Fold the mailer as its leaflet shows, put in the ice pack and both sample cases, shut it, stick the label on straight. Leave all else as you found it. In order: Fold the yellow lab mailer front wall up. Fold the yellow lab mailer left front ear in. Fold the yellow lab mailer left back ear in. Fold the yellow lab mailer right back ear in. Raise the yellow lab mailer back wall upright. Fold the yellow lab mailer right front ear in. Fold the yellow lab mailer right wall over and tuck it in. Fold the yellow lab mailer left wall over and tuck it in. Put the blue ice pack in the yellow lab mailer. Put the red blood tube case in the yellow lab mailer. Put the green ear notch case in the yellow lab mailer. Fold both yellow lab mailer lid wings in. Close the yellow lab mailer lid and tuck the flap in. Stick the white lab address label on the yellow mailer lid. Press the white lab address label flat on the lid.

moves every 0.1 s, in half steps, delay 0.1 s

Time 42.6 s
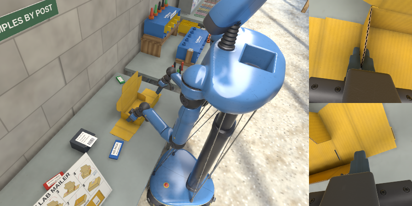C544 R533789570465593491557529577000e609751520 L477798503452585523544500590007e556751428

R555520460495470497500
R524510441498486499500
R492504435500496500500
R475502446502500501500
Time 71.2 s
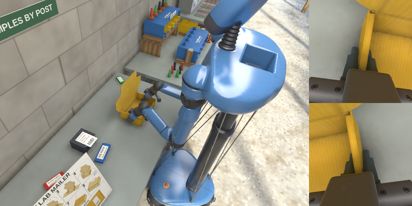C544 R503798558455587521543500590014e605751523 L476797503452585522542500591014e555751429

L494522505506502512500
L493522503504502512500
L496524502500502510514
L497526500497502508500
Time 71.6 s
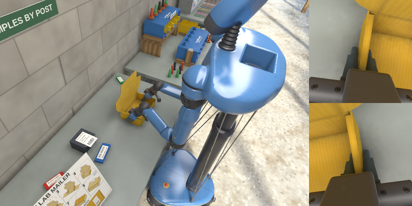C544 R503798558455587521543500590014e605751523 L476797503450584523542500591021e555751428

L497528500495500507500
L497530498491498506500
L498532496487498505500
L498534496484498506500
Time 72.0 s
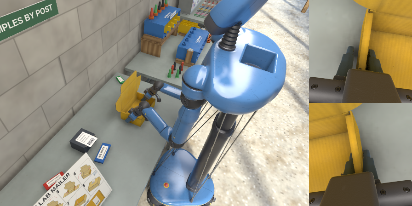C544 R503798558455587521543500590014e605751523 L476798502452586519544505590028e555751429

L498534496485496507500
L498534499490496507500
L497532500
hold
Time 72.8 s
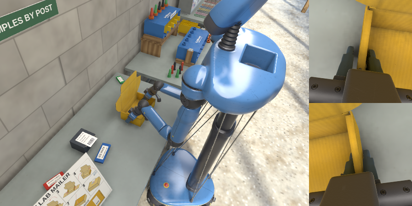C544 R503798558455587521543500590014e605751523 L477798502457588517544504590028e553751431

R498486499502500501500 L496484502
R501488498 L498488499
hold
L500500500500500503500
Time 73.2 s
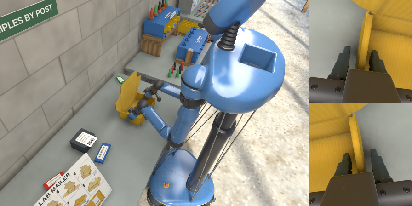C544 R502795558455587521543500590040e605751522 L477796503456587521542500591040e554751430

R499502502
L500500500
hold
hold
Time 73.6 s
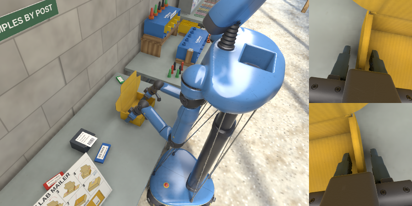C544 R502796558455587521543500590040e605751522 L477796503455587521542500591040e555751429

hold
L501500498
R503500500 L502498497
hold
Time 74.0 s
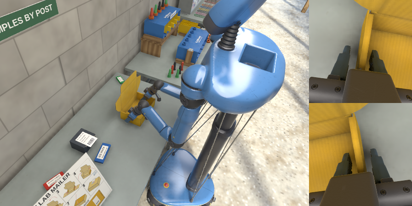C544 R502796558455587521543500590040e605751522 L477795502455587521542500591040e555751429

hold
R500498500 L502498501
R500490500 L502488501
R500478500500500497500 L500474500500500497500
R503458500498500496500 L501454496499498494500
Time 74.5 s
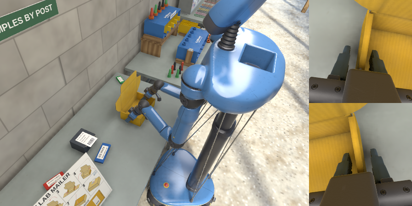C544 R503795558455587521543500590040e606751522 L477794502455587521542500591040e555751429

R503440500496500495500 L499436492497494493500
R505426496497500493500 L493430478499482492500
R510418490496502492500 L483436461501468491534
R512424484497504493500 L471458438505448493500
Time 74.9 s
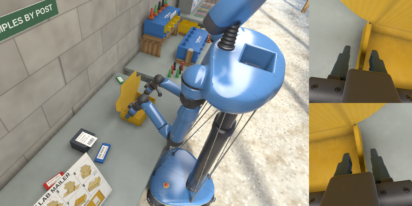C544 R504782558458589520543500590040e602751523 L477781500458589518536499593040e552750432

R511436481499504494500 L460478418507432493500
R508454481498504496500 L455494404507422493500
R506472485 L449502398509416494500
R503488492 L448508397509414494500
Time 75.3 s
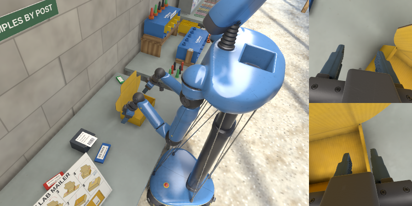C544 R506768554462590519545500589040e598750524 L469775483458591502489493599070e550750433

L448510397507414493500
L448510397507414493500
L451510399507416493500
R500500500500502500500 L459508410506424495500
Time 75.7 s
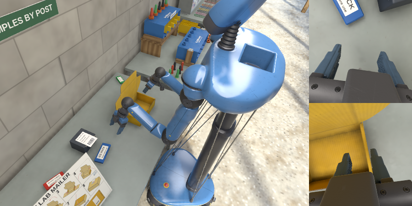C544 R506766553462591519546500589040e597750524 L458777460468593484431488571074e543749434

L466504427503436495500
L475502448503454495500
L486500468502472497500
R502500501 L495500487500488500500
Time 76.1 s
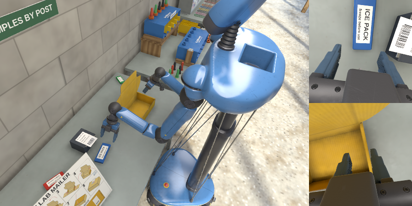C544 R506766553463591519546500589040e597750524 L450778444482595476405490530074e533747434

L500500497
hold
L500500500500500500500
hold
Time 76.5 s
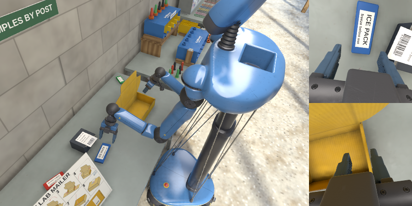C544 R506767553463591519546500589040e597750524 L449778442484596475404490525074e532747434

L496506495501500498500
L494516488503500495500
L489530480507498493500
L484540474510498490500
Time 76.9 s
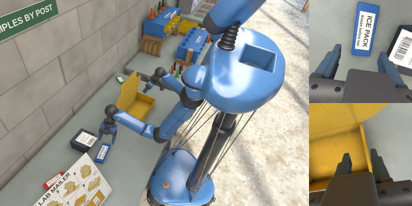C544 R506767553463591519546500589040e597750524 L448781440487596477403492524074e531747434

L482548470511498488500
L482552470511498488500
L486550475509498491500
L490542483506498495500
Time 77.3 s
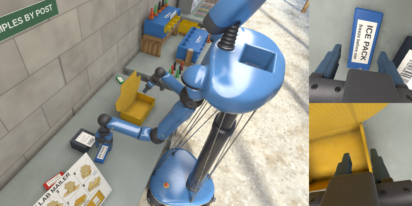C544 R506767553463591519546500589040e597750524 L444792434495599485402499522074e526745431

L497534490
L501526496
L501518498
L498510499
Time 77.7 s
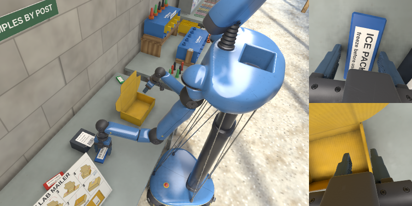C544 R506767553463591519546500589040e597750524 L444799432497599487402500521074e525745430

hold
hold
L500500500500500500496
hold
hold
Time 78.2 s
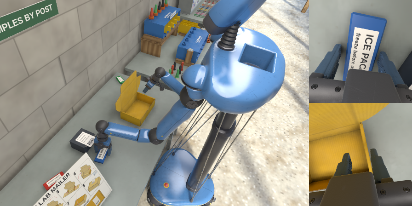C544 R506767553463591519546500589040e597750524 L444800432497599486402500521074e525745430

L500498500500500500496
L500498500500500500496
L500498500500500500496
L500500500500500500496
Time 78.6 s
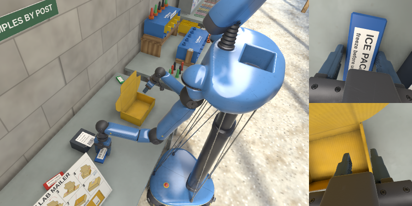C544 R506767553463591519546500589040e597750524 L444800432497599486402500521066e525745430

L500500500500500500496
L501500498500500500496
L503500500500500500496
L502500501500500500496
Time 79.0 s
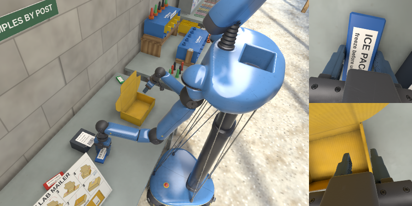C544 R506767553463591519546500589040e597750524 L444800432497599486402500521058e525745430

hold
L500500500500500500496
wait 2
R506500509 L500492500
R513500524 L500482500
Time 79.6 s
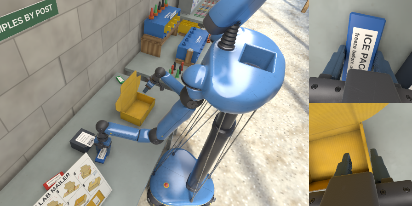C544 R506767553463591519546500589040e597750524 L444800432497599486402500521058e525745430

R522498542 L504468505502504501500
R532498559 L510460514503508502500
R537500565 L523458536504518505500
R535500564 L537460555507530507500
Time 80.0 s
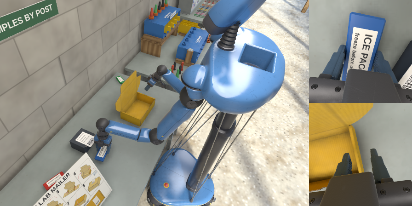C544 R511766562463591519546500589040e599750525 L444794433496599488403499524058e526745430

R527498548 L549468576510540510500
R515498530 L559474590514550512500
R507500515 L565472595512554514500
L568468594512556514500
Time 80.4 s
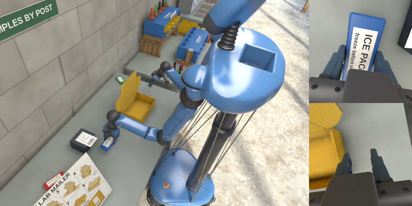C544 R516766572462591519546500589040e600750526 L454787449486599497415489551058e538749431

L568462594510556514500
L568456592507556515500
L566452591502558514500
L564450589498558513500
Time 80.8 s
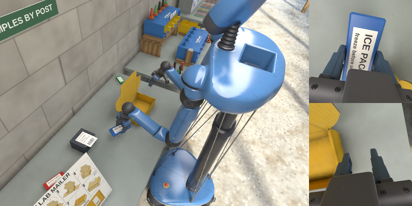C544 R517767573463591519546500589040e600750526 L469779470477597512445477580058e550750430

L562456593493556510500
L560464596490556508500
L553478601485556504500
L547492607482554502500
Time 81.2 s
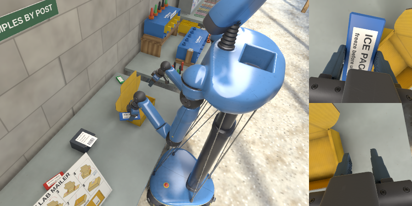C544 R517767573463591519546500589040e600750526 L483769490475595517486479597058e550750432

L542508610481552499500
L537520607481548496500
L530528597483540493500
L521528581486532492500
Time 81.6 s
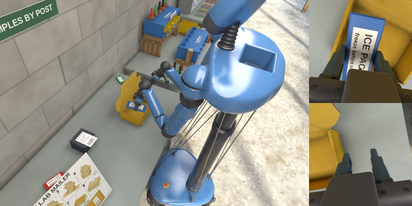C544 R517767573463591519546500589040e600750526 L492771513481598512525493597058e544747446

L513522558489522495500
L508512537495514497500
L503504517498506499500
R501498498
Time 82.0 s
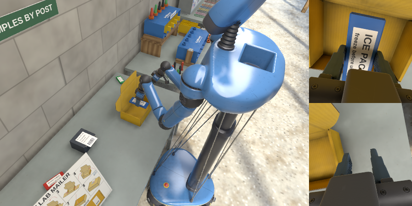C544 R517767573463591519546500589040e600750526 L496776527487599506542500591058e540744457

hold
hold
L500506500
L499514502
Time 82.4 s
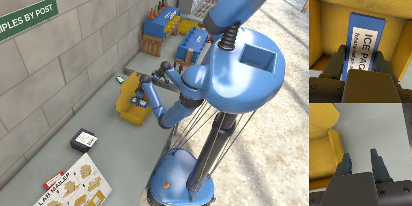C544 R517766573463591519546500589040e600750526 L496776527487599506542500591058e540743458

L499526502
L497538500
L497552500
L497560500
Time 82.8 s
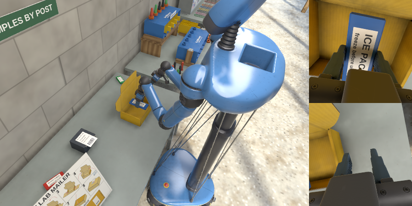C544 R517767573463591519546500589040e600750526 L495782528487599506542500591058e540744457

L500560500
L500554500
L500542500
L501528498
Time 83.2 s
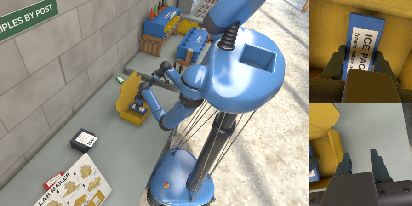C544 R517767573463591519546500589040e600750526 L495795528487599506542500591058e541745455

L501516498
L500508500500500500510
L500504500500500500507
hold
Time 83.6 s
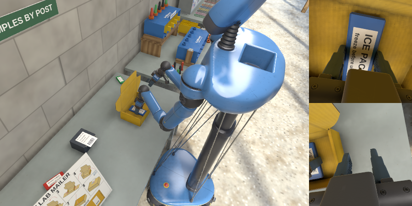C544 R517766573463591519546500589040e600750526 L495799528487599506542500591058e541745455

hold
hold
hold
hold
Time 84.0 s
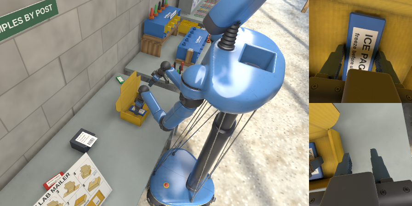C544 R517767573463591519546500589040e600750526 L495800528487599506542500591065e541745455

hold
L500488500
L501476498
L503458500
L502442497
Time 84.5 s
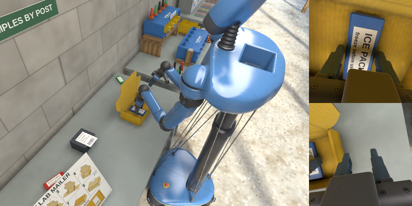C544 R517767573463591519546500589040e600750526 L495797528487599506542500591065e541745455

L499432487
L494430474502500501506
L486440451502500504500
L477454428501500506500
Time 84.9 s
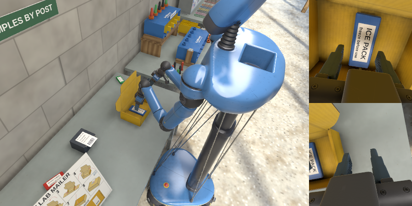C544 R517767573463591519546500589040e600750526 L495783525487599507542500591065e541745454

L470466408503502507500
L466474393504502508500
L465480387503502510500
L465482387503500510500
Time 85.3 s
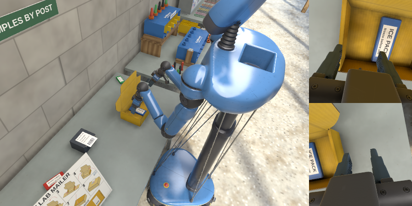C544 R517767573463591519546500589040e600750526 L489775505482598510543499590071e545749442

L463484386503500510500
L463488386503502510500
L463490386503502510500
L463492386503500510500
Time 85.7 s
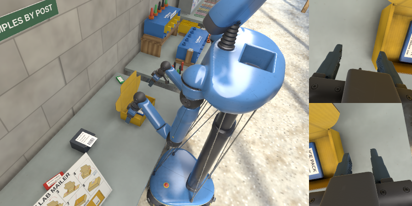C544 R517767573463591519546500589040e600750526 L481771481475596513544499590071e553751430

L461492385503500510500
L461494385503502510500
L461494385503502510500
L462492387503500510500
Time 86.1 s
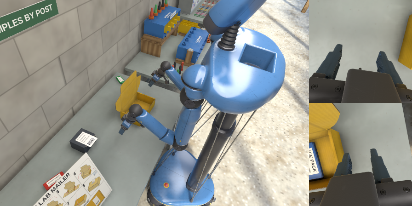C544 R517766573463591519546500589040e600750526 L474769455469594517545499589071e560751426

L464490399501500508500
L468492414503500507500
L475494438501500506500
L483496461
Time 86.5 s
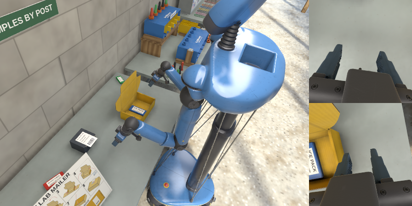C544 R517766573463591519546500589040e600750526 L466767433464591520546499589071e558751426

L493498483
L499500494
hold
hold
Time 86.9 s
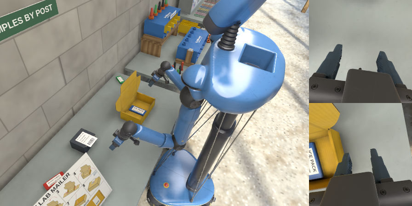C544 R517767573463591519546500589040e600750526 L464767428463591519546500589071e556751426

B499501497
B498504487
L500498500502500501500 B496507473
B494510459
B492512447
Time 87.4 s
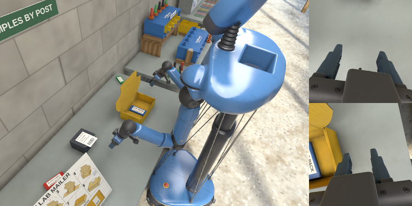C544 R521767575463591521550500587040e602750524 L463767432463591521550500587071e555751426

L501500498 B491515438
B490516432
B490517429
B490517428
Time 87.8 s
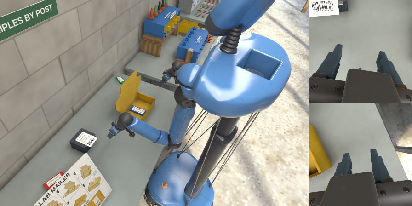C544 R543767580468591527565500576040e614750515 L460767450468591528565500576071e549751428

B490517431
B491515436
B492513445
B494510456
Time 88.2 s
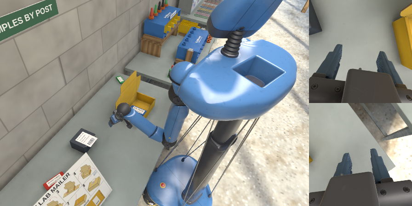C544 R568766580474591533579500561040e624750503 L460767471474591534579500561071e543751431

B495507468
B497504482
hold
hold
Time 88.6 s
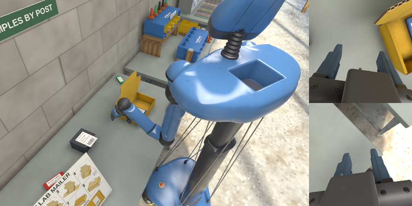C544 R581766579478591536585500552040e628750496 L462767481478591536585500553071e540751433

hold
hold
hold
hold
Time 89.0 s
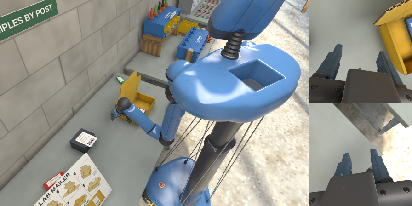C544 R581767579478591536585500552040e628750496 L462767482478591536585500553071e540751433

L491500489500494500500
L480502476500486500500
L465504457500476500500
L450506440500466498500
